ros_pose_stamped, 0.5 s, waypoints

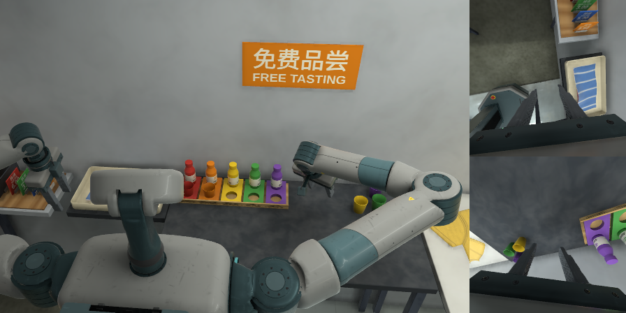R 605 -398 121, 42 -26 -87, 53 85 0, 59. L 438 399 189, 18 0 -98, 98 -1 18, 59. Base. Camera -409 -211 1076, 77 7 -63, 8 -100 -1
right_pose: {position: {x: 0.6055, y: -0.3978, z: 0.1214}, orientation: {x: 0.267, y: 0.928, z: -0.071, w: 0.249}}
right_gripper: {position: 0.0591}
left_pose: {position: {x: 0.4375, y: 0.3992, z: 0.1891}, orientation: {x: 0.708, y: 0.700, z: 0.063, w: 0.063}}
left_gripper: {position: 0.0590}
base: {forward: 0.0000, left: 0.0000, turn_left: 0.000}

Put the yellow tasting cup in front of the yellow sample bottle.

right_pose: {position: {x: 0.6073, y: -0.5143, z: 0.1080}, orientation: {x: 0.328, y: 0.908, z: -0.090, w: 0.243}}
left_pose: {position: {x: 0.4376, y: 0.3990, z: 0.1891}, orientation: {x: 0.708, y: 0.700, z: 0.063, w: 0.062}}
